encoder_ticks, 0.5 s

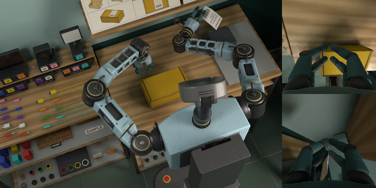R joints 75 26 -87 79 -13 -103 112, 669 -275 1041, 65 -76 2, -21 -15 97, 0, tips 18 -7 130, 19 6 131, -19 5 131, -19 -8 131. L joints 108 30 -107 94 -78 76 -28, 508 88 956, 9 -5 -99, 2 -100 5, 5, tips 19 10 131, 19 -11 131, -19 -11 131, -19 10 131. Torso joints 661. Base. Camera -432 305 2504, 46 -9 -88, -33 -94 -8
2897,2344,1053,2943,1905,878,3322,0,18,-7,130,19,6,131,-19,5,131,-19,-8,131,3275,2385,826,3116,1155,2911,1734,5,19,10,131,19,-11,131,-19,-11,131,-19,10,131,661,0,0,2048

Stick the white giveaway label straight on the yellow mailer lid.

2943,2528,1058,3183,1960,1219,3274,0,18,-5,130,19,3,129,-19,1,129,-19,-5,129,3275,2385,826,3116,1155,2911,1734,4,19,10,130,19,-11,131,-19,-11,131,-19,11,131,660,0,0,2048
